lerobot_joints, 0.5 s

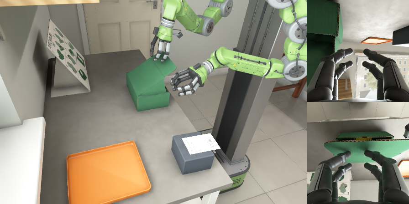R joints -27 -23 75 75 112 149 54, 462 -35 1056, 25 0 -97, 2 100 0, 31, tips 18 -24 147, 18 24 147, -18 24 147, -18 -24 146. L joints -31 -42 16 124 112 60 134, 440 165 995, 90 18 -39, -21 98 -3, 25, tips 18 21 146, 18 -20 146, -18 -21 146, -18 20 146. Torso joints 792. Base. Camera 814 882 1506, -28 -75 -59, -94 33 3
{"right_j1.pos": -27.2, "right_j2.pos": -22.7, "right_j3.pos": 74.5, "right_j4.pos": 74.5, "right_j5.pos": 111.6, "right_j6.pos": 148.9, "right_j7.pos": 53.8, "right_grip.pos": 25, "right_thumb_x.pos": 18.3, "right_thumb_y.pos": -23.8, "right_thumb_z.pos": 146.5, "right_index_x.pos": 18.4, "right_index_y.pos": 23.5, "right_index_z.pos": 146.9, "right_middle_x.pos": -18.4, "right_middle_y.pos": 23.9, "right_middle_z.pos": 146.6, "right_ring_x.pos": -18.4, "right_ring_y.pos": -24.0, "right_ring_z.pos": 146.2, "left_j1.pos": -30.5, "left_j2.pos": -42.0, "left_j3.pos": 15.9, "left_j4.pos": 123.9, "left_j5.pos": 111.9, "left_j6.pos": 59.6, "left_j7.pos": 133.9, "left_grip.pos": 20, "left_thumb_x.pos": 18.2, "left_thumb_y.pos": 20.6, "left_thumb_z.pos": 146.4, "left_index_x.pos": 18.4, "left_index_y.pos": -20.0, "left_index_z.pos": 146.4, "left_middle_x.pos": -18.4, "left_middle_y.pos": -20.8, "left_middle_z.pos": 146.4, "left_ring_x.pos": -18.4, "left_ring_y.pos": 20.0, "left_ring_z.pos": 146.3, "t1.pos": 792.4, "forward.pos": 0.0, "left.pos": 0.0, "turn_left.pos": 0.0}

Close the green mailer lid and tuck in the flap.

{"right_j1.pos": -29.5, "right_j2.pos": -27.3, "right_j3.pos": 66.0, "right_j4.pos": 83.4, "right_j5.pos": 115.7, "right_j6.pos": 144.8, "right_j7.pos": 60.1, "right_grip.pos": 25, "right_thumb_x.pos": 18.3, "right_thumb_y.pos": -23.6, "right_thumb_z.pos": 146.5, "right_index_x.pos": 18.4, "right_index_y.pos": 24.3, "right_index_z.pos": 145.8, "right_middle_x.pos": -18.4, "right_middle_y.pos": 24.0, "right_middle_z.pos": 146.5, "right_ring_x.pos": -18.4, "right_ring_y.pos": -24.1, "right_ring_z.pos": 146.2, "left_j1.pos": -17.6, "left_j2.pos": -37.4, "left_j3.pos": 33.7, "left_j4.pos": 121.7, "left_j5.pos": 129.4, "left_j6.pos": 87.2, "left_j7.pos": 86.6, "left_grip.pos": 20, "left_thumb_x.pos": 18.2, "left_thumb_y.pos": 20.6, "left_thumb_z.pos": 146.4, "left_index_x.pos": 18.4, "left_index_y.pos": -20.2, "left_index_z.pos": 146.4, "left_middle_x.pos": -18.4, "left_middle_y.pos": -20.9, "left_middle_z.pos": 146.3, "left_ring_x.pos": -18.4, "left_ring_y.pos": 19.8, "left_ring_z.pos": 146.4, "t1.pos": 792.3, "forward.pos": 0.0, "left.pos": 0.2, "turn_left.pos": 0.0}
